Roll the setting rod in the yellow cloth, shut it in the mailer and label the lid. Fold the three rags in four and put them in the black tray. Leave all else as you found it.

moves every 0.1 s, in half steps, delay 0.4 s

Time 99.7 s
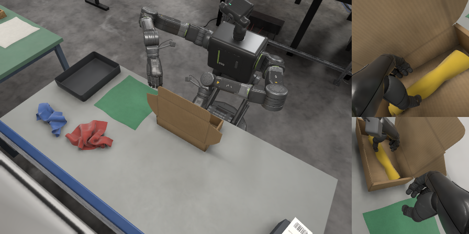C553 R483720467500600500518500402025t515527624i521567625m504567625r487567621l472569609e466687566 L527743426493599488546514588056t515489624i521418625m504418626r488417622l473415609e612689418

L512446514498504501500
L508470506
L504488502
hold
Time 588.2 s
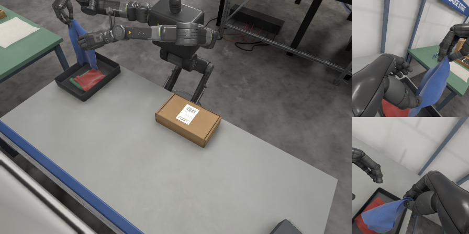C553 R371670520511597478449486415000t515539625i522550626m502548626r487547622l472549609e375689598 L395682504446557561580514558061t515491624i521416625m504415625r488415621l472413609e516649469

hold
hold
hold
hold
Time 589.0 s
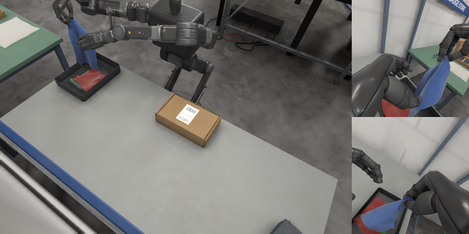C553 R371670520511597478449486415000t515539625i522550626m502548626r487547622l472549609e375689598 L395682504446557562580514558061t515491624i521416625m504415625r488415621l472413609e516649469

hold
hold
hold
hold
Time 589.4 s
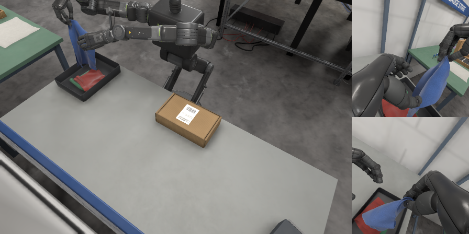C553 R371670520511597478449486415000t515539625i522550626m502548626r487547622l472549609e375689598 L395682504446557562580514558061t515491624i521416625m504415625r488415621l472413609e516649469

hold
hold
hold
hold
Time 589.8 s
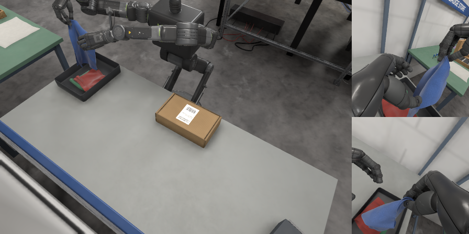C553 R371670520511597478449486415000t515539625i522550626m502548626r487547622l472549609e375689598 L395682504446557562580514558061t515491624i521416625m504415625r488415621l472413609e516649469

hold
hold
hold
hold
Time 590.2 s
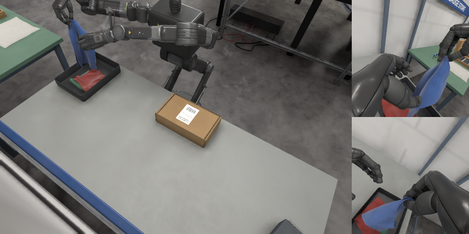C553 R371670520511597478449486415000t515539625i522550626m502548626r487547622l472549609e375689598 L395682504446557562580514558061t515491624i521416625m504415625r488415621l472413609e516649469

hold
hold
hold
hold
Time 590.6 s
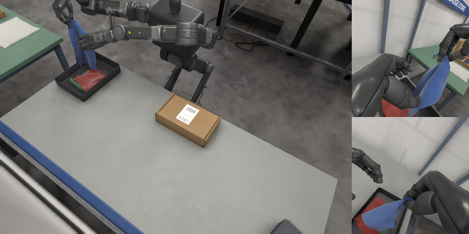C553 R371670520511597478449486415000t515539625i522550626m502548626r487547622l472549609e375689598 L395682504446557562580514558061t515491624i521416625m504415625r488415621l472413609e516649469

hold
hold
hold
hold
hold
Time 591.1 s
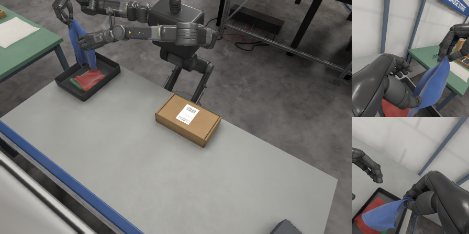C553 R371670520511597478449486415000t515539625i522550626m502548626r487547622l472549609e375689598 L395682504446557562580514558061t515491624i521416625m504415625r488415621l472413609e516649469

hold
hold
hold
hold
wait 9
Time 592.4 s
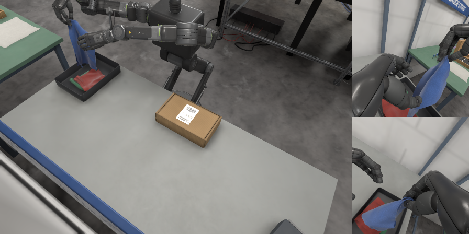C553 R371670520511597478449486415000t515539625i522550626m502548626r487547622l472549609e375689598 L395682504446557562580514558061t515491624i521416625m504415625r488415621l472413609e516649469

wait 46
R502496499503500503500 L503500497504496505500t500504500i500495500m500496500r500495500l500498500e499506496
R500494497506500508500 L503506497508494506500t500510500i500490500m500490500r500490500l500494498
R496494493509502514500 L502512499513490510500t500512500i500488500m500488500r500488500l500492497
R495494491513502518500 L500514497517488511500l500492497
R492496491514502520500 L500512494519486513500l500494497
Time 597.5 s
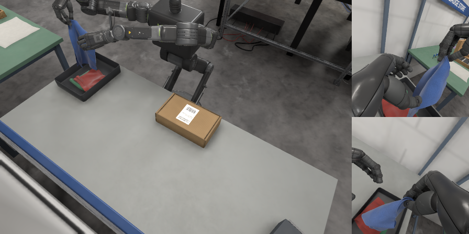C553 R371670520510597478449486415000t515539625i522550626m502548626r487547622l472549609e375689598 L394682504445557561580514558061t515491624i521416625m504415625r488415621l472413609e516649469

R492494491514502520500 L500512494519486513500l499495498
R494494492514502520500 L500510497517484514500
R494492492514502520500e503476487 L499510498517484514500
R492494491514502520500e503470497 L500510500517486514500
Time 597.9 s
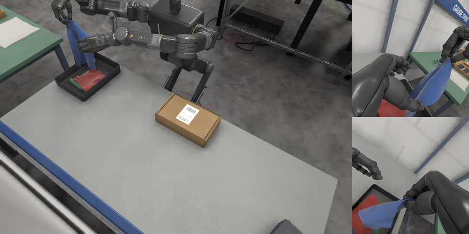C553 R369670519500599485450487414000t515539625i522550626m502548626r487547622l472549609e375687595 L394684503437546562574513566085t515503624i521403625m504403625r488403621l473406607e516659463

R491494492514504520500 L502512499519488513500
R492496491514504520500e504478486 L502510499517488511500
R494496490515502521500e505476493 L500508497513490510500
R492496491516502523500 L499508498511490509500
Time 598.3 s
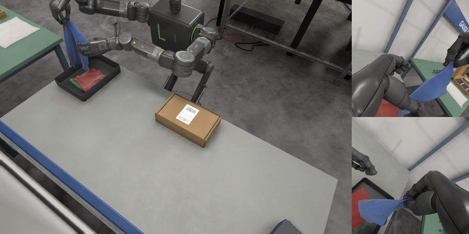C553 R367669517487599495450489414000t515539625i522550626m502548626r487547622l472549609e375683590 L393686502426532559565511575086t515504624i521403625m504403625r488403621l472403606e514679457

R491494492515502521500 L500508500511492509500
R491496489515502521500 L501508502512492508500
R491496489516502523500 L502508499512492508500
R491496489516504523500 L502506499512490508500e487560516
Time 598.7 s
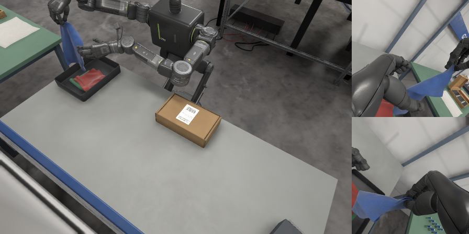C553 R364669515472596506450491414000t515539625i522550626m502548626r487547622l472549609e376678589 L392688501420520556558507581086t515504624i521403625m504403625r488403621l472403606e512693456

R491496489515504521500 L502506499512490508500
R494496492513502518500 L500504500509492508500
R496496495509500514500 L501502502505494506500
R499496498 L503500500
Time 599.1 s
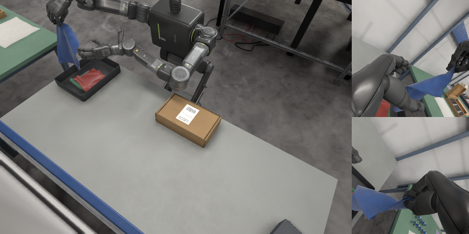C553 R360668513458589518450493414000t515539625i522550626m502548626r487547622l472549609e377675585 L391690501415511552553503585086t515504624i521403625m504403625r488403621l472403606e510703457

R502498499503500503500 L504496502501500502500
hold
L503498500
hold
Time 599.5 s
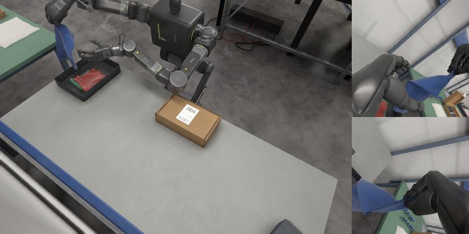C553 R358668512449582525449495414000t515539625i522550626m502548626r487547622l472549609e378673582 L391691500412504548548501588086t515504624i521403625m504403625r488403621l472403606e509712460

R504496502
hold
hold
hold
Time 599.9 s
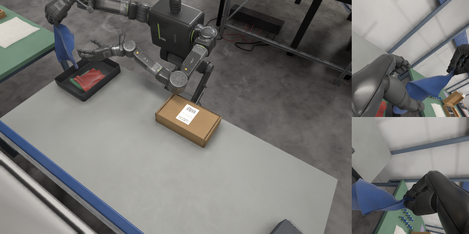C553 R358668512448581526449495414000t515539625i522550626m502548626r487547622l472549609e378673581 L391691500413503548548500588086t515504624i521403625m504403625r488403621l472403606e509712460

hold
hold
hold
hold
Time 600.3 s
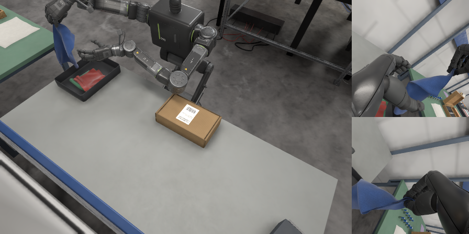C553 R358668512448581526449495414000t515539625i522550626m502548626r487547622l472549609e378673581 L391691500413503548548500588086t515504624i521403625m504403625r488403621l472403606e509712460

hold
hold
hold
hold
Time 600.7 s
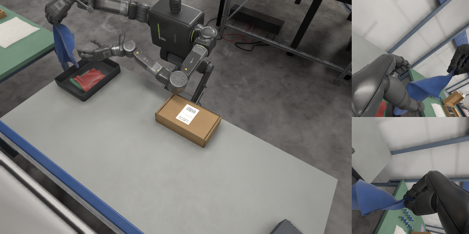C553 R358668512448581526449495414000t515539625i522550626m502548626r487547622l472549609e378673581 L391691500413503548548500588086t515504624i521403625m504403625r488403621l472403606e509712460

hold
hold
hold
hold
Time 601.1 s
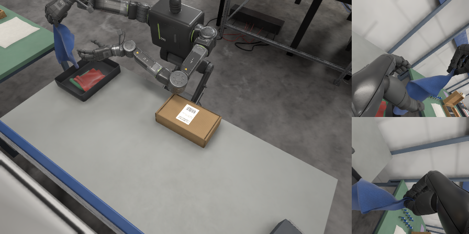C553 R358668512448581526449495414000t515539625i522550626m502548626r487547622l472549609e378673581 L391691500413503548548500588086t515504624i521403625m504403625r488403621l472403606e509712460

hold
hold
hold
hold
hold
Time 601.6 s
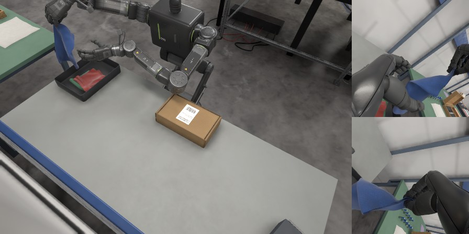C553 R358668512448581526449495414000t515539625i522550626m502548626r487547622l472549609e378673581 L391691500413503548548500588086t515504624i521403625m504403625r488403621l472403606e509712460

hold
hold
hold
hold
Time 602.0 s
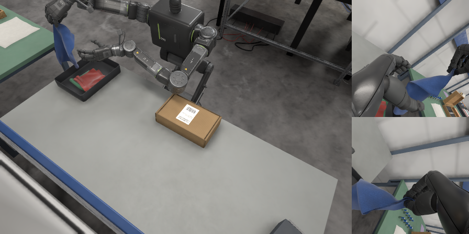C553 R358668512448581526449495414000t515539625i522550626m502548626r487547622l472549609e378673581 L391691500413503548548500588086t515504624i521403625m504403625r488403621l472403606e509712460

hold
hold
hold
hold
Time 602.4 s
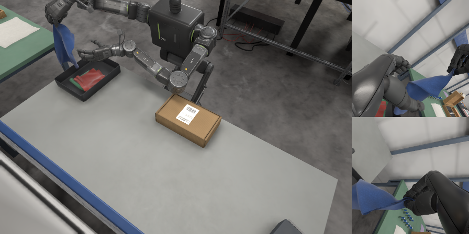C553 R358668512448581526449495414000t515539625i522550626m502548626r487547622l472549609e378673581 L391691500413503548548500588086t515504624i521403625m504403625r488403621l472403606e509712460

hold
hold
hold
hold
hold
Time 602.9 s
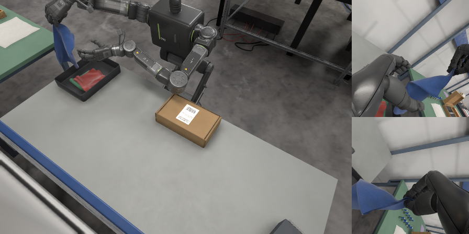C553 R358668512448581526449495414000t515539625i522550626m502548626r487547622l472549609e378673581 L391691500413503548548500588086t515504624i521403625m504403625r488403621l472403606e509712460

hold
hold
hold
hold
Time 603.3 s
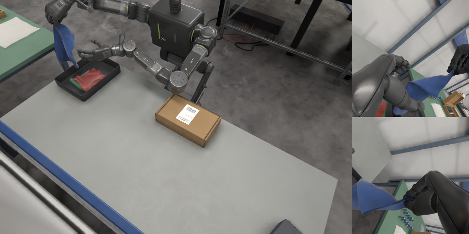C553 R358668512448581526449495414000t515539625i522550626m502548626r487547622l472549609e378673581 L391691500413503548548500588086t515504624i521403625m504403625r488403621l472403606e509712460

hold
R509496495500504500500e503490497 L515494496500496500500t500496500i500504500m500504500r500504500l500503501
R518496487500508500500e507482486 L531492490500490500500t500490500i500509500m500509500r500509500l500508503
R529492478498512501500e511476475 L547488484500484500500m500508500r500507500l500506502
R535492470500516500500e516466469 L556486479500480500500t500491500m500503500r500506500
R537490469500518500500e520460465 L559482480501478502500t500499500m500502500r500502500l500499500
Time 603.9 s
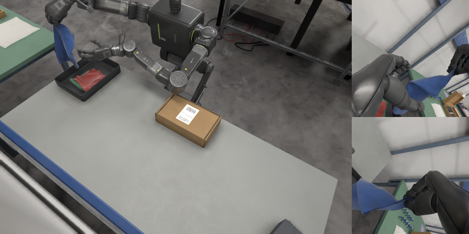C553 R358668512448581526449495414000t515539625i522550626m502548626r487547622l472549609e378673581 L391691500413503548548500588086t515504624i521403625m504403625r488403621l472403606e509712460

R537492469500518500500e523458465 L556484482501478502500t500498500i500502500m500501500r500504500l500500499
R537494469500518500500e524462464 L551488483500478500500t501487500i500508500m500505500
R537490469498518501500e528462461 L547484481498478501500t500498500i500502500m500502500l500499499
R538492468498518501500e532460460 L544486481500476500500t500496500i500503500m500502500l499499500
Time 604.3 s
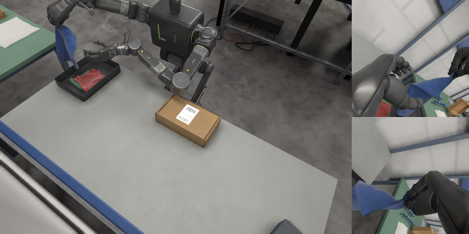C553 R362667508451582530442495419000t515539625i522550626m502548626r487547622l472549609e380668577 L399689497408504539539500592068t515494624i521412625m504411625r488411621l473413610e512713458

R540492467500518500500e537454463 L540486485500476500500t500505500i500499500m500502500r500501500
R540490467500518500500e542452462 L535486486500478500500t500503500
R541490468500518500500e546452461 L532488486500480500500
R543490467500520500500e550456460 L530490486500480500500
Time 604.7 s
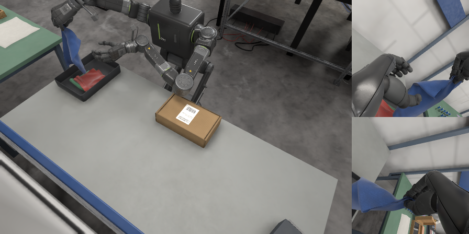C553 R370666502455582536432495427000t515539625i522550626m502548626r487547622l472549609e385660569 L409686492403503524524500597056t515486625i521417625m504414625r488414621l473413609e515713457

R541490465500520500500e555460454 L528490487500478500500
R541492465498520501500e557466452 L527490488500478500500
R541492465498520501500e559470453 L525490487500478500500
R541490465498520501500e565472450 L524490488498480501500
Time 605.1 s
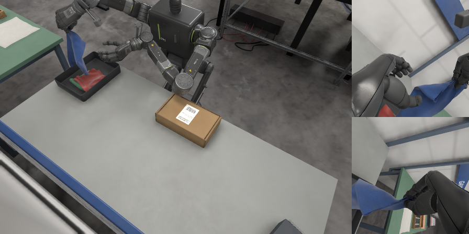C553 R378665495460582542423495437000t515539625i522550626m502548626r487547622l472549609e394650562 L416684488400504508508500600060t515490624i521416625m504416625r488415621l472413609e515712457

R543490464500520500500e570478446 L519490489498480501500e480512514
R543490464500520500500e574484445 L517492489500478500500e474528522
R541492465500520500500e574492445 L514494491501478502500e474530525
R534494472498516501500e565498453 L509494492501482502500e478522521
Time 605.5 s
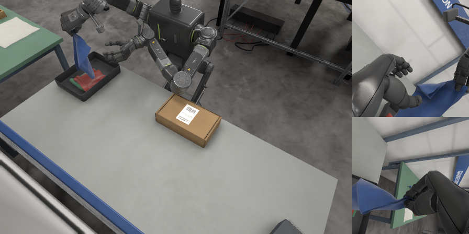C553 R386663488467582547414494449000t515539625i522550626m502548626r487547622l472549609e406642552 L422683485400504493493500600060t515490624i521416625m504416625r488415621l472413609e512710458

R527494480498510501500e551502465 L506496495500488500500e484516516
R515494490498506501500e529502481 L504496499500494500500e491510508
R507496499500502500500
hold
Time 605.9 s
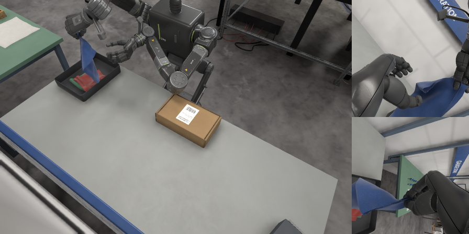C553 R395662480474582552408495462000t515539625i522550626m502548626r487547622l472549609e421639542 L425681482403503478478500598060t515490624i521416625m504416625r488415621l472413609e507714462

R500498503
hold
hold
hold
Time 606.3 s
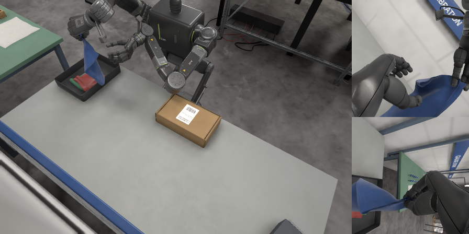C553 R398661477477582553406494467000t515539625i522550626m502548626r487547622l472549609e428639537 L426681480404503472472500596060t515490624i521416625m504416625r488415621l472413609e505716464

L501498502
hold
R501498504
L500498503
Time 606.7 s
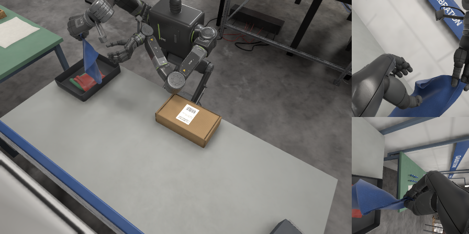C553 R398661477477582553406494467000t515539625i522550626m502548626r487547622l472549609e428639537 L426681481404503472472500596060t515490624i521416625m504416625r488415621l472413609e505716464

hold
hold
hold
hold
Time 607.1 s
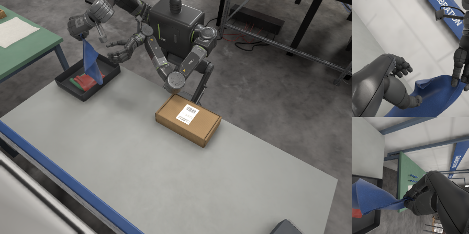C553 R398661477477582553406494467000t515539625i522550626m502548626r487547622l472549609e427639537 L426681480404503472472500596060t515490624i521416625m504416625r488415621l472413609e505716464

hold
hold
hold
hold
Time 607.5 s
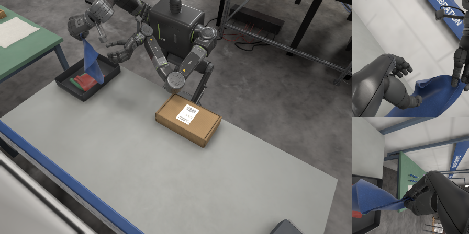C553 R398661478477582553406494467000t515539625i522550626m502548626r487547622l472549609e427639537 L425681481404503472472500596060t515490624i521416625m504416625r488415621l472413609e505716464

hold
hold
hold
hold
